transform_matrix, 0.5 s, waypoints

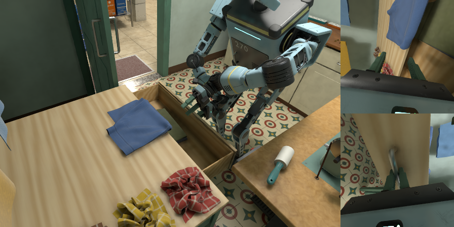R 442 -2 61, 98 1 -21, 21 0 98, 12. L 596 84 269, 89 -1 -46, -46 0 -89, 60. Base. Camera 1137 684 974, -44 -59 -68, -82 56 4
right matrix: -0.006 0.212 0.977 0.442 1.000 0.002 0.006 -0.002 -0.001 0.977 -0.213 0.061; gripper: 0.012
left matrix: -0.007 -0.464 0.886 0.596 -1.000 -0.001 -0.008 0.084 0.005 -0.886 -0.464 0.269; gripper: 0.060
base: 0.000 0.000 0.000

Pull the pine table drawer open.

right matrix: -0.007 0.209 0.978 0.342 1.000 -0.001 0.007 0.001 0.002 0.978 -0.209 0.064; gripper: 0.000
left matrix: -0.007 -0.463 0.886 0.595 -1.000 -0.001 -0.008 0.084 0.005 -0.886 -0.463 0.269
